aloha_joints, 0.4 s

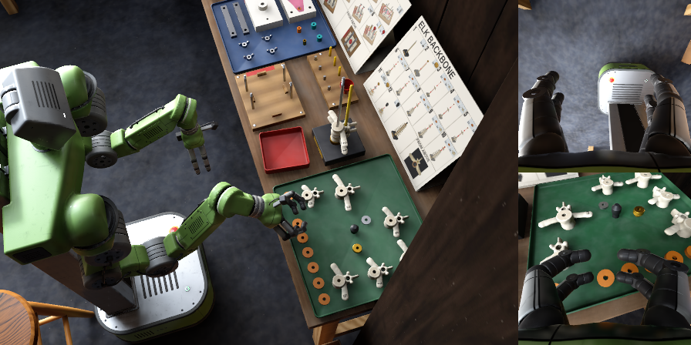R joints -5 -24 69 92 16 -103 136, 586 -222 864, 77 -21 -60, -26 -97 0, 33, tips 18 -25 131, 18 24 131, -18 24 131, -18 -24 131. L joints -3 -62 94 84 110 159 -157, 342 184 715, 0 0 -100, 0 -100 0, 126, tips 18 74 147, 18 -74 147, -18 -74 147, -18 74 147. Torso joints 478. Base. Camera 401 -746 2196, 7 47 -88, 96 -28 -7
[-0.051, -1.074, 1.642, 1.471, 1.926, 2.777, -2.735, 1.00, 0.018, 0.074, 0.147, 0.018, -0.074, 0.147, -0.018, -0.074, 0.147, -0.018, 0.074, 0.147, -0.088, -0.410, 1.202, 1.598, 0.287, -1.804, 2.372, 0.26, 0.018, -0.025, 0.131, 0.018, 0.024, 0.131, -0.018, 0.024, 0.131, -0.018, -0.024, 0.131, 0.478, 0.000, 0.000, 0.000]

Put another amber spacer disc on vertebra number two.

[-0.051, -1.074, 1.642, 1.471, 1.926, 2.777, -2.735, 1.00, 0.018, 0.074, 0.147, 0.018, -0.074, 0.147, -0.018, -0.074, 0.147, -0.018, 0.074, 0.147, -0.083, -0.436, 1.156, 1.615, 0.256, -1.733, 2.350, 0.18, 0.018, -0.019, 0.131, 0.018, 0.019, 0.131, -0.018, 0.019, 0.131, -0.018, -0.019, 0.131, 0.478, 0.000, 0.000, 0.000]
